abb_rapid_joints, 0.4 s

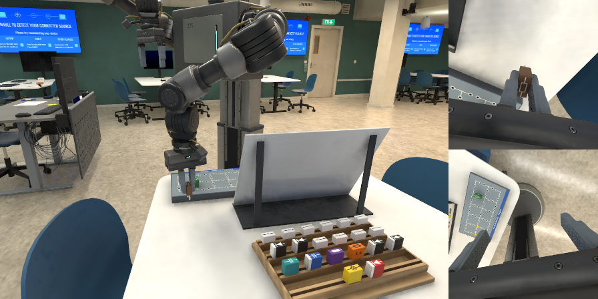R joints 119 14 -80 143 -76 30 -135, 300 -99 455, 0 0 -100, 0 -100 0, 110. L joints 80 33 -114 102 -64 -13 43, 456 251 111, -3 1 -100, 91 -40 -3, 16. Torso joints 831. Base. Camera 936 812 479, -71 -62 -32, -66 75 0
T_ROB_R: MoveAbsJ [119.1,14.4,-79.6,143.3,-75.7,30.4,-134.5], vmax, fine, tool0;
T_ROB_R: g_MoveTo 110.0;
T_ROB_L: MoveAbsJ [79.6,33.2,-113.6,101.6,-64.0,-12.9,43.3], vmax, fine, tool0;
T_ROB_L: g_MoveTo 16.0;
Set_torso [831.5];
Set_base [0.0,0.0,0.0];

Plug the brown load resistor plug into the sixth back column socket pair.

T_ROB_L: MoveAbsJ [77.4,21.7,-111.7,109.8,-69.0,-18.9,56.9], vmax, fine, tool0;
T_ROB_L: g_MoveTo 0.3;
